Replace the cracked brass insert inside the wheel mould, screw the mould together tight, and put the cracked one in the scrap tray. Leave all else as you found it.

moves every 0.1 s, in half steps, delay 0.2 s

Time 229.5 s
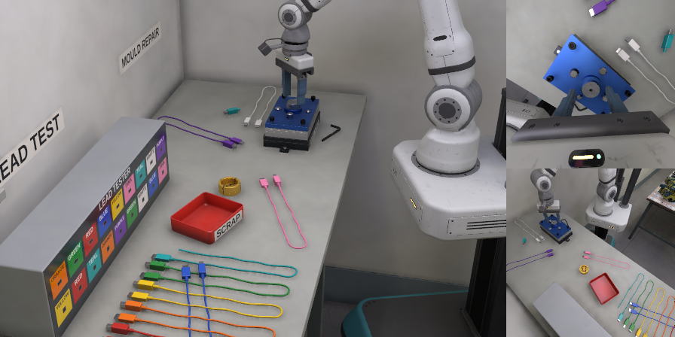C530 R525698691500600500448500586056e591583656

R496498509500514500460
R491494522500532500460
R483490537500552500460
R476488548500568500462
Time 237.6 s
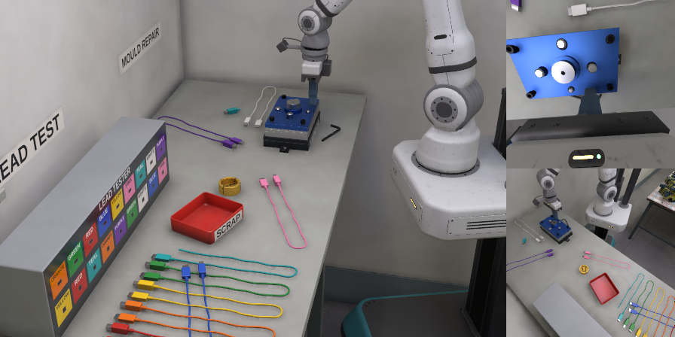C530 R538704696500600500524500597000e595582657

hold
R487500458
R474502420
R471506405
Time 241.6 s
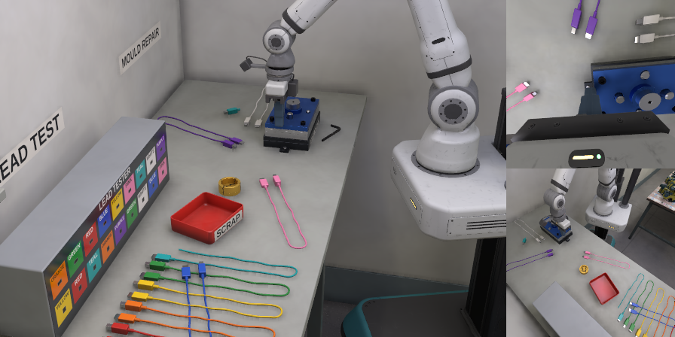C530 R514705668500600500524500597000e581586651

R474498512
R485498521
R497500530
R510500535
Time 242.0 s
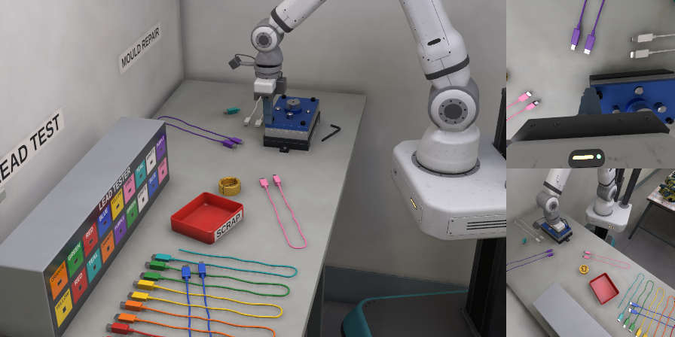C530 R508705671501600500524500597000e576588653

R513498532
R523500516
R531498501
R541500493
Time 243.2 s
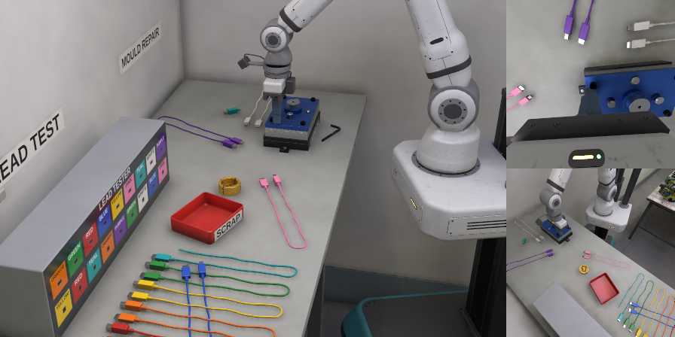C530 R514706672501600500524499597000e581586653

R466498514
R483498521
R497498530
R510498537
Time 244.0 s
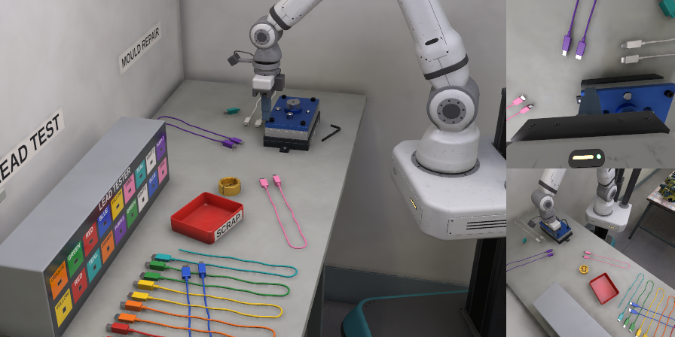C530 R507706678500600500524500597000e576588656

R514496510
R506488508
R501480502
R500476500
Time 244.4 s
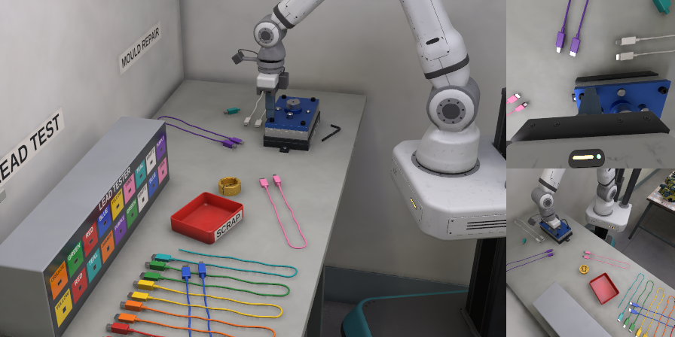C530 R510705680500600500524500597000e578587656

R500478500
R500488500
hold
hold
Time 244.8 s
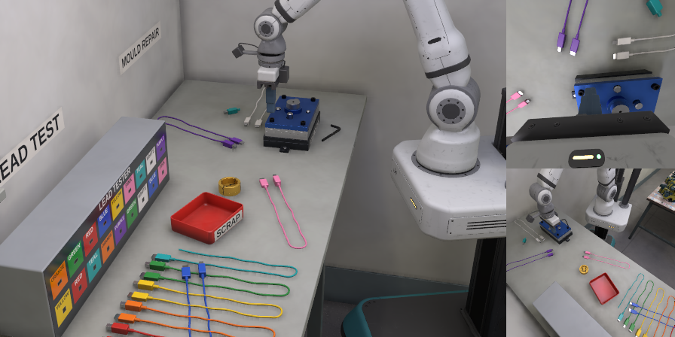C530 R510701680500600500524500597000e580586656

hold
R506482501500496500522
R518466502500486500500
R554472507500462500500
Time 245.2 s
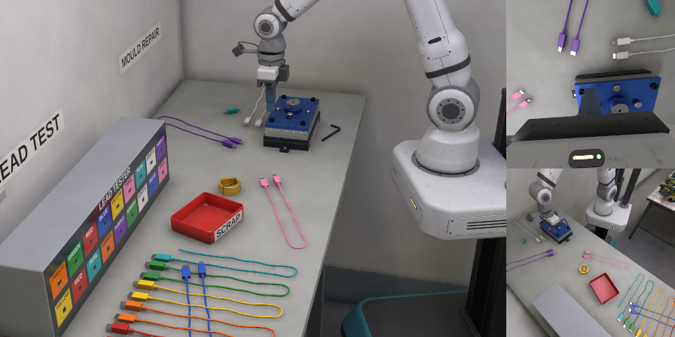C530 R510700680500600500524500597000e580586655

R589492513500436500500
R615508517500418500500
R625514517500410500500
R623520517500410500500
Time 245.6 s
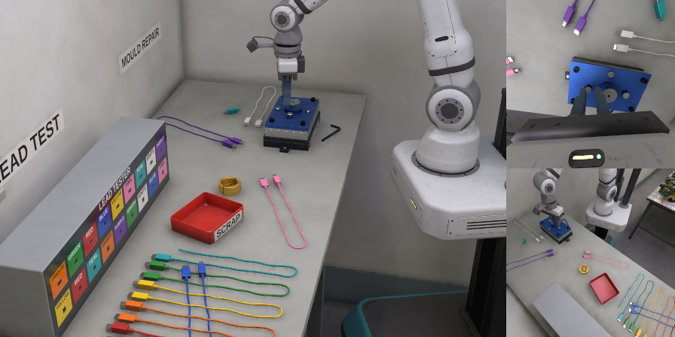C530 R520696682500600500499500600016e590583653

R613526517500416500500
R584542512500438498500
R550554508500462498500
R521556505
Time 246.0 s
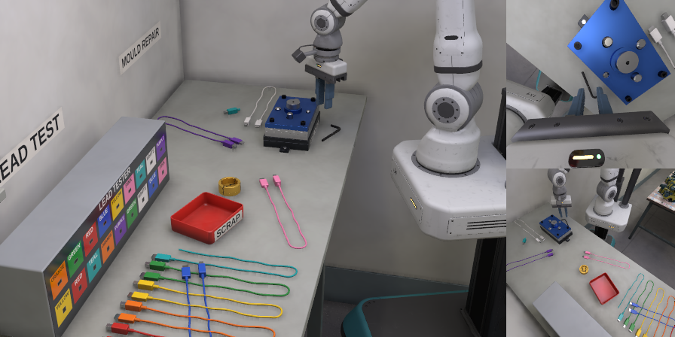C530 R548701686499600500436499577022e605579650

R508546502500494500500
R502526499
hold
hold
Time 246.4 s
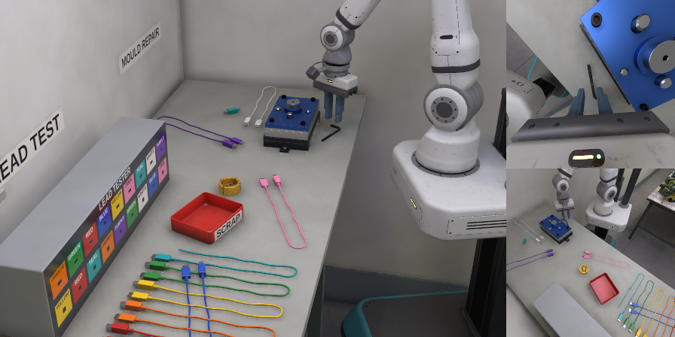C530 R552712686500600500427500568022e601580653

hold
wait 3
R505512512500496500497
R511526521500492500500
R514538526500490500500
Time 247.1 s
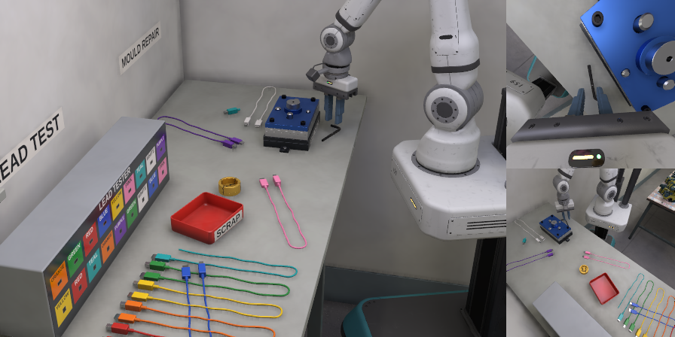C530 R552712686500600500427500568022e600580654

R511542521500490500500
R507536512
R503526505
R502514500
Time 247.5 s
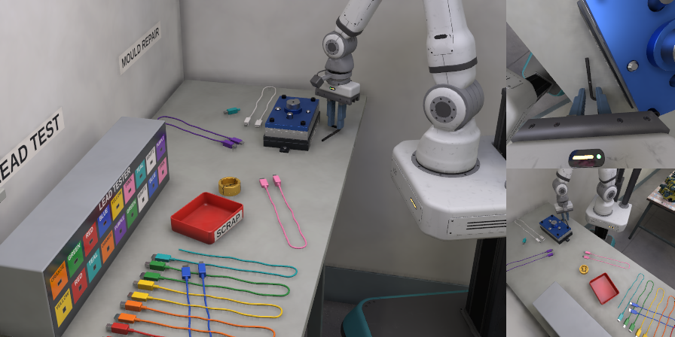C530 R554719691500600500423500564019e595582660

R500504500
hold
hold
R500500500500498500481
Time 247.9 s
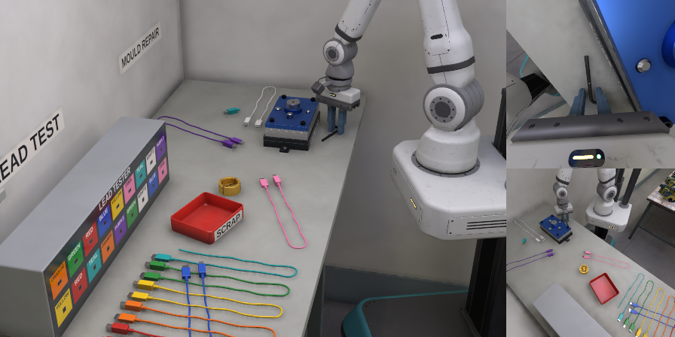C530 R555722691500600500422500563019e592584662

hold
hold
hold
hold
hold
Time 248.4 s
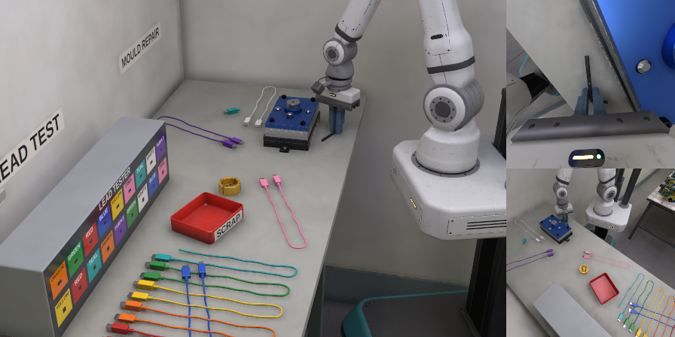C530 R555722691500600500422500562007e592584662

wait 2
R500476500
R500450500
R500426500
R498418500500504500500
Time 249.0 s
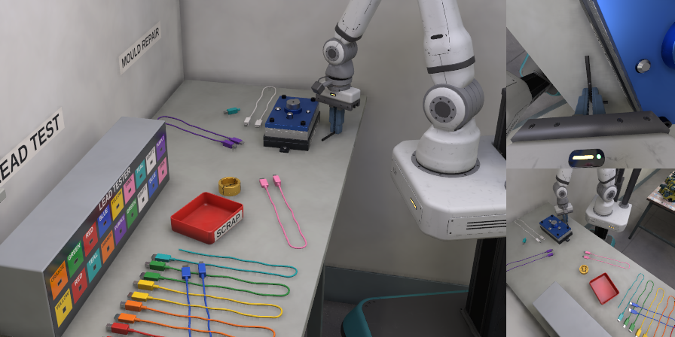C530 R555721691500600500422500562006e593583661

R495422503500514498500
R490436506500530498500
R479460511500562500500
R470480515500592500500
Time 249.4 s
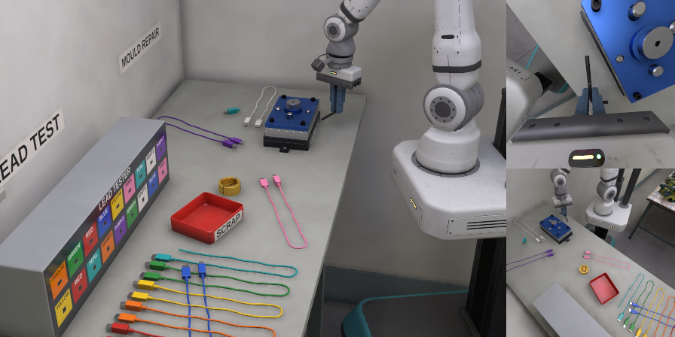C530 R554705691500600500425500566006e605580652

R465488516500608500500
R465490518500610500500
R465488518500610500500
R465494516500606500500
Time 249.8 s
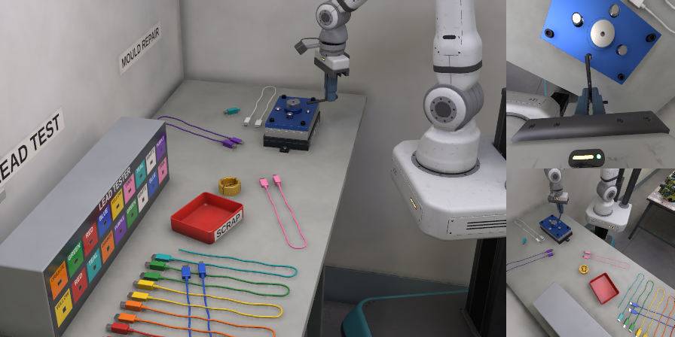C530 R549699694500600500473500596006e605580652

R474514512500578500500
R486536507500546500500
R495540503500520500500
R498532501
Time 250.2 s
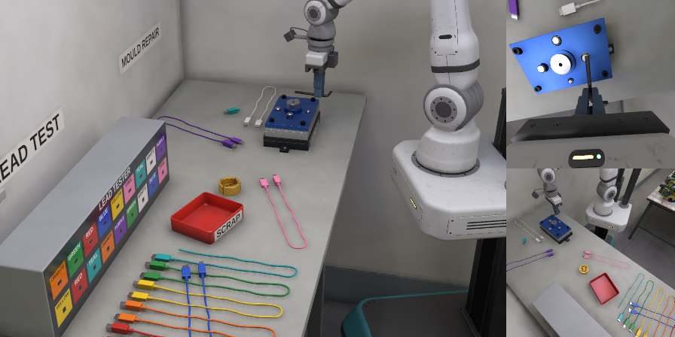C530 R542699697500600500542500591006e600581655

R500518500
hold
hold
hold
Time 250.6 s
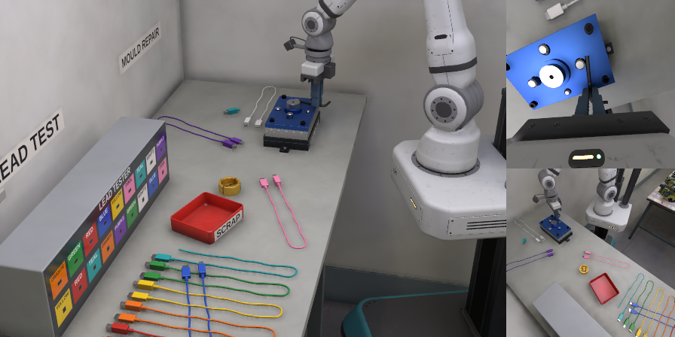C530 R541706698500600500549500587006e595582659

R500500500500502500512
hold
hold
hold
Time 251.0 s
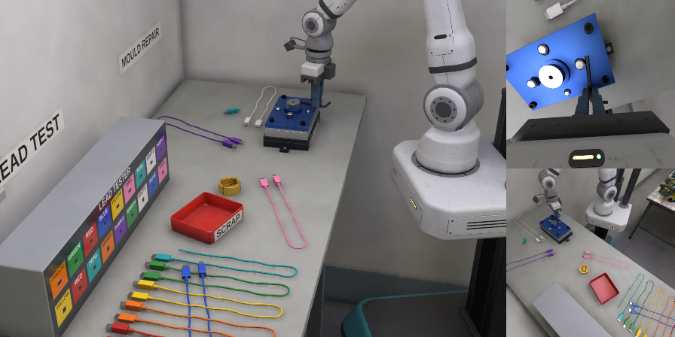C530 R542706698500600500550500587006e595582659

R502498500
R511498498
R521500497
R524500493
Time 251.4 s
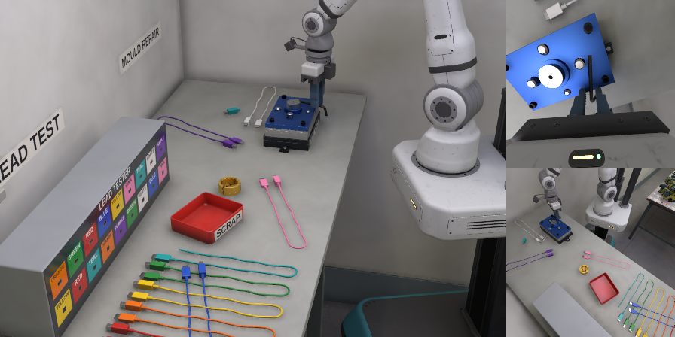C530 R542706698500600500550500587018e595582659

R518498492
R510500494
R505502497
R502512500
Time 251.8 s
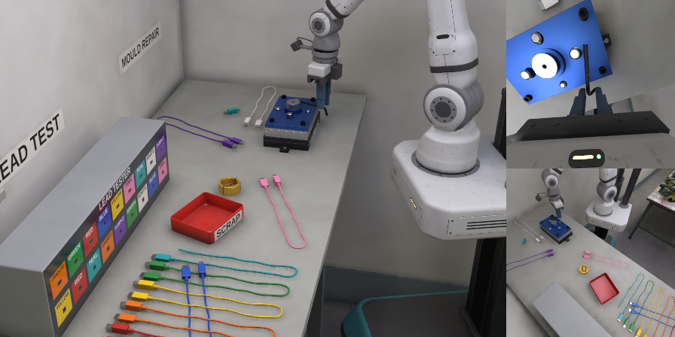C530 R546705697500600500550500586018e598581657

R500520500
R498518501
R495512503
R498506501
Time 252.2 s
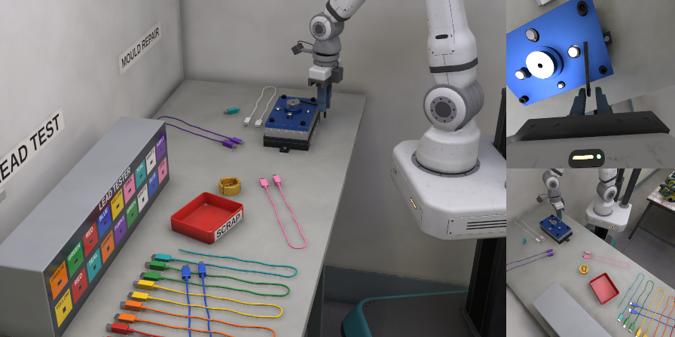C530 R546708697500600500550500587018e597582658

hold
R500500500
hold
hold
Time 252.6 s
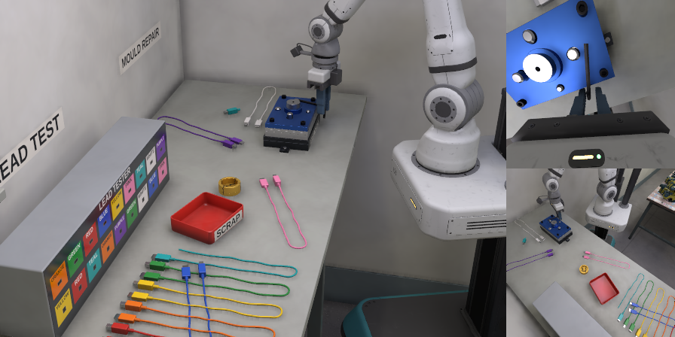C530 R546709697500600500550500587018e596582659

R500500500500500500482
hold
hold
hold
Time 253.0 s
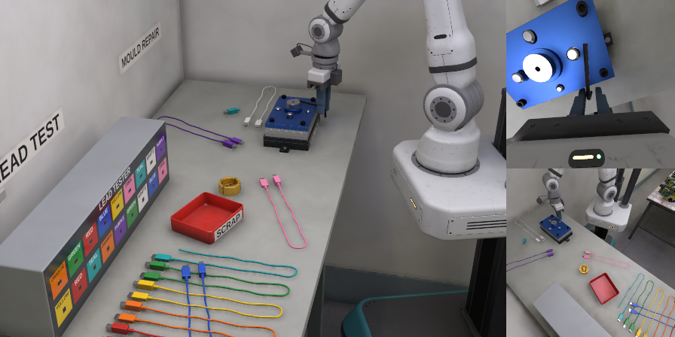C530 R546710697500600500550500587018e595582659

hold
hold
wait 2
R500474500
R500448500500496500500
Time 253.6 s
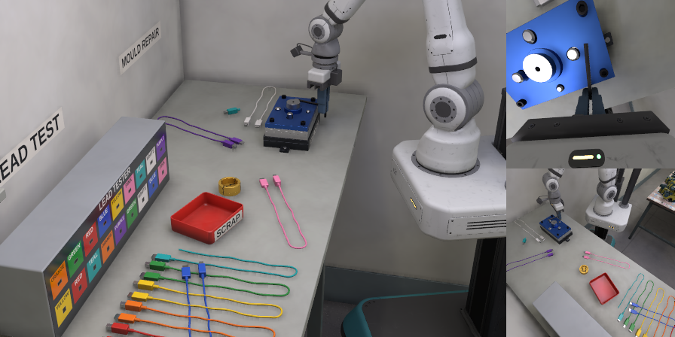C530 R546710697500600500550500587005e595582659

R500436502500482500500
R497446503500462500500
R492468508500430500500
R491488510500400500500
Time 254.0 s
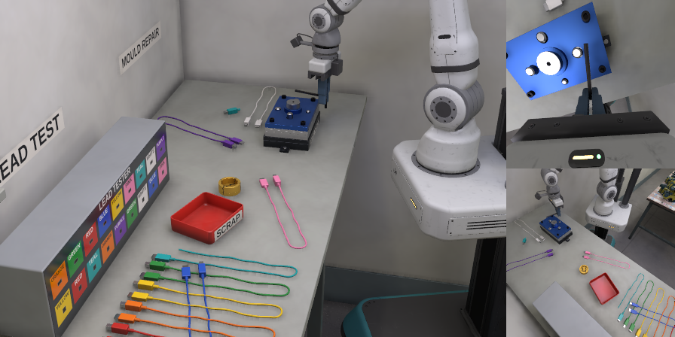C530 R546701697500600500546500589005e601581655

R491500512500384500500
R491500512500382502500
R493500513500382502500
R492500515500382500500
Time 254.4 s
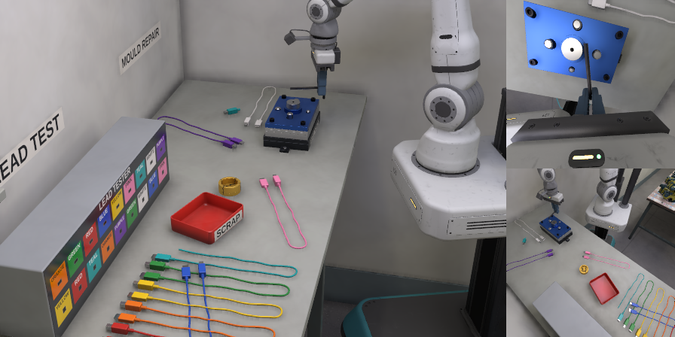C530 R544697699500600500483500599005e602580654

R490502514500380500500
R491500512500382500500
R493500511500388500500
R493500511500398500500
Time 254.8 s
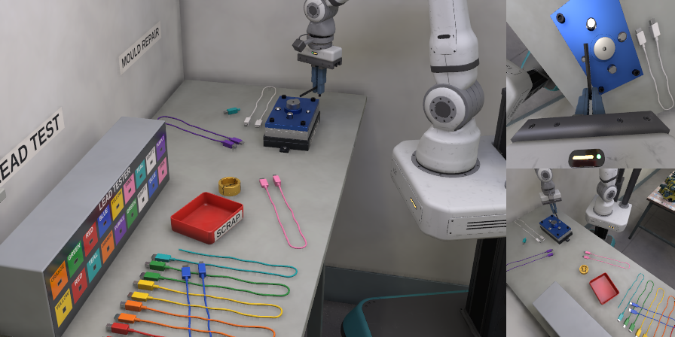C530 R542697702500600500415500553005e600581656

R494500509500422502500
R495500505500448502500
R498498501500472500500
hold
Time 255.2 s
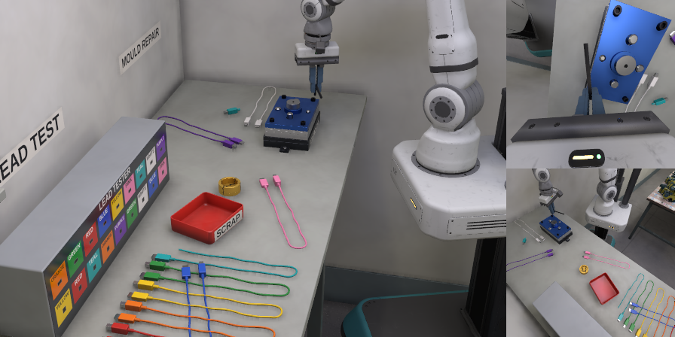C530 R541697704500600500401500485005e598581658

R500500500
hold
hold
hold
hold
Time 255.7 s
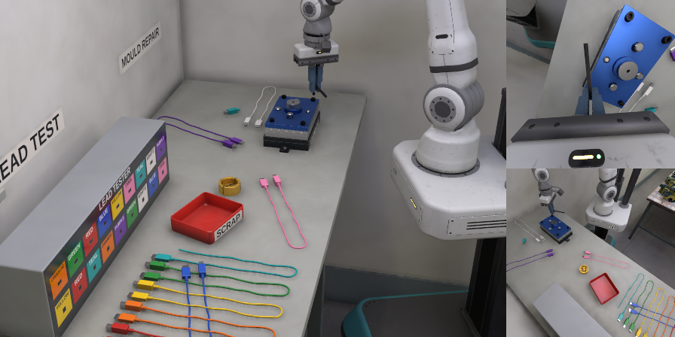C530 R541697704500600500404500473005e598582658

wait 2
R501508506
R500516510
R500514508
R499506504
R500500500
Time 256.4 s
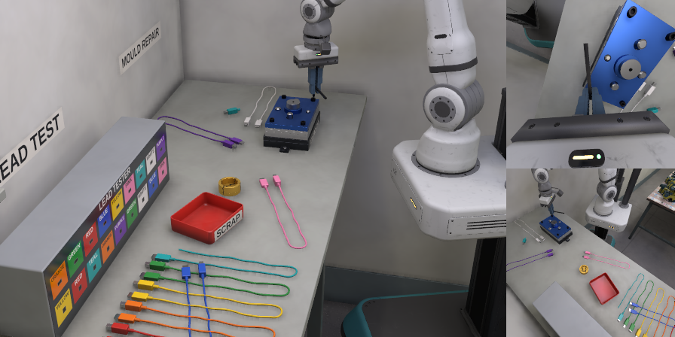C530 R541700705500600500404500473005e597582659

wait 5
R500500500
R500502500
R500508500
R500512500
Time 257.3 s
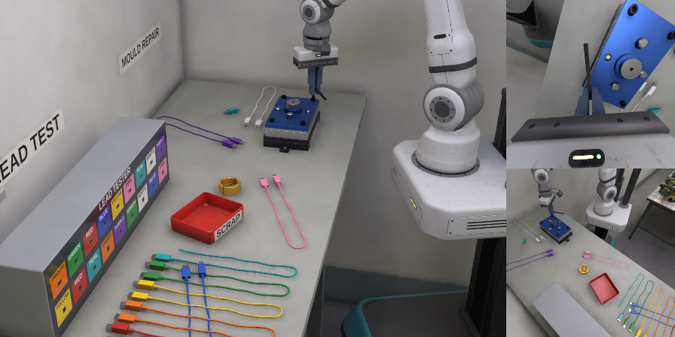C530 R540700705500600500404500473005e596582660

R500510500
hold
hold
R500502500500516500500
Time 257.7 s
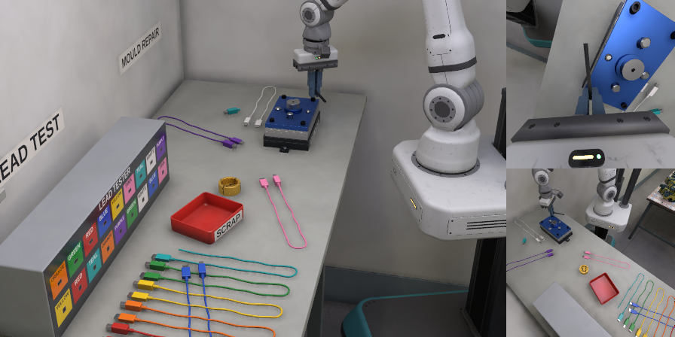C530 R540702705500600500404500473005e595583661

R498502500500536500500
R496502499500562500500
R496502499500580500500
R496502501500588500500
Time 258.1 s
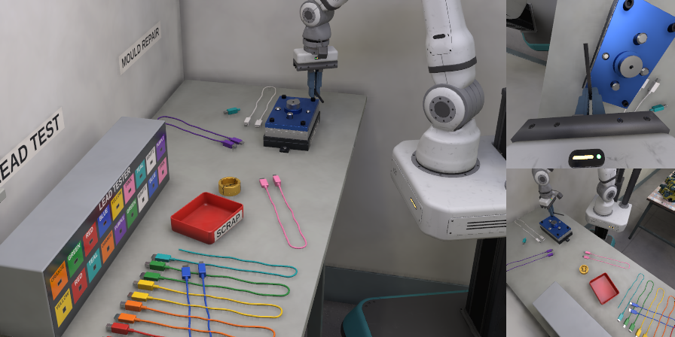C530 R540702705500600500401500484005e595583661

R496502501498590500500
R496502501498590500500
R498502501500590498500
R497502503500590498500
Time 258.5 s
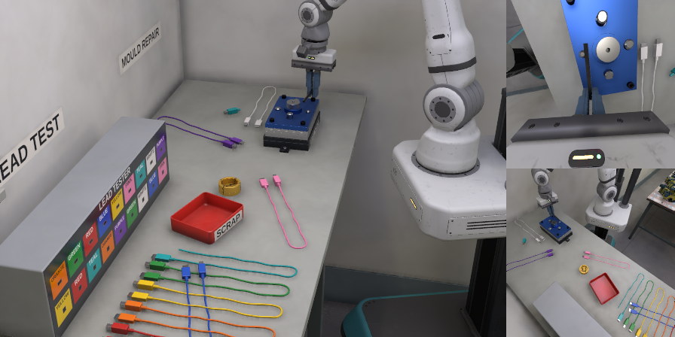C530 R539702706500600500409500542005e594583661

R497502503500592500500
R499502504500592500500
R499502504500590500500
R501502504498590500500
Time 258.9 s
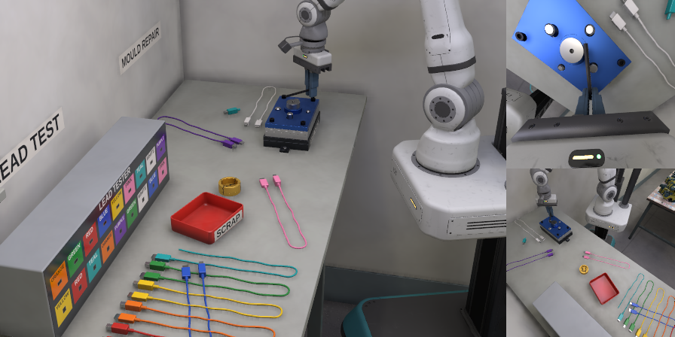C530 R538702706500600500453500588005e594583661

R501502504498590500500
R501502502500590498500
R503502503500590498500
R503502503500592500500
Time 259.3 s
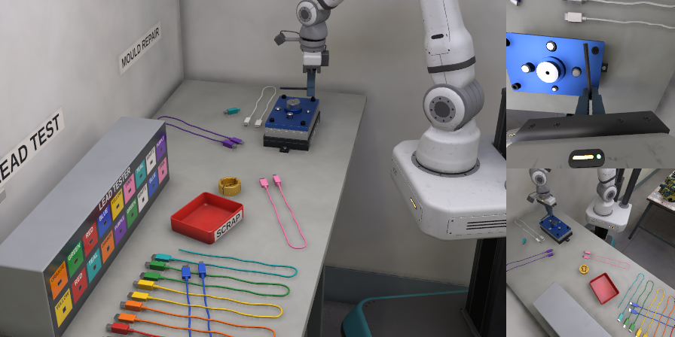C530 R538702707500600500515500599005e593583662

R503502503500592500500
R506502501500590500500
R506502501498590500500
R506502499498590500500
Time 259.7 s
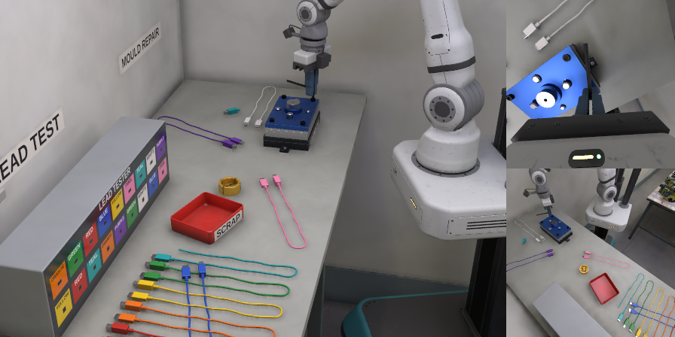C530 R539702709500600501571500570005e593583662

R504502499500588500500
R498500500500482500500
hold
hold
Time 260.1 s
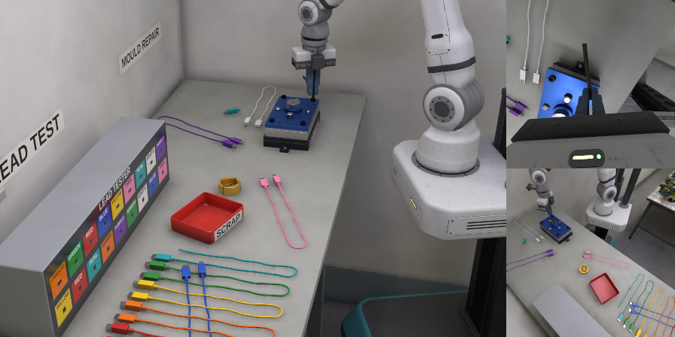C530 R540702709500600501599500515005e594583662

hold
hold
R502500500500526500500
R504500501500552500500
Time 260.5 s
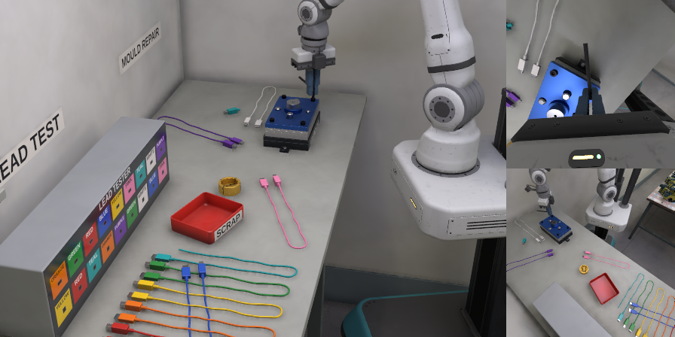C530 R539702709500600500593500537005e594583663

R504500501500564500500
R504500501500562500500
R502500500500542500500
hold
